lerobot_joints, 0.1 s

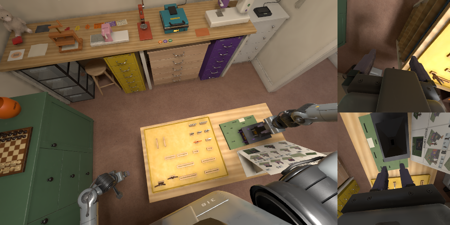R joints -34 103 -44 93 -11 8 15, 155 -654 262, 0 0 -100, -99 13 -1, 32. L joints -25 19 3 103 -58 -67 65, 241 301 158, 0 0 -100, 7 -100 0, 93. Torso joints 723. Base. Head -23 69. Camera 212 -22 1051, 33 -14 -93, -39 -92 0
{"right_j1.pos": -34.0, "right_j2.pos": 103.0, "right_j3.pos": -44.3, "right_j4.pos": 92.9, "right_j5.pos": -10.7, "right_j6.pos": 7.7, "right_j7.pos": 15.4, "right_grip.pos": 34, "left_j1.pos": -24.8, "left_j2.pos": 19.3, "left_j3.pos": 3.1, "left_j4.pos": 102.7, "left_j5.pos": -57.7, "left_j6.pos": -67.5, "left_j7.pos": 64.8, "left_grip.pos": 99, "t1.pos": 723.3, "forward.pos": 0.0, "left.pos": 0.0, "turn_left.pos": 0.0, "pan.pos": -22.9, "tilt.pos": 68.8}

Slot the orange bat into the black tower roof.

{"right_j1.pos": -33.6, "right_j2.pos": 99.4, "right_j3.pos": -38.4, "right_j4.pos": 98.0, "right_j5.pos": -17.8, "right_j6.pos": 0.2, "right_j7.pos": 15.5, "right_grip.pos": 30, "left_j1.pos": -24.8, "left_j2.pos": 19.3, "left_j3.pos": 3.1, "left_j4.pos": 102.7, "left_j5.pos": -57.7, "left_j6.pos": -67.5, "left_j7.pos": 64.8, "left_grip.pos": 99, "t1.pos": 723.4, "forward.pos": 0.0, "left.pos": -0.2, "turn_left.pos": 0.0, "pan.pos": -22.9, "tilt.pos": 68.8}
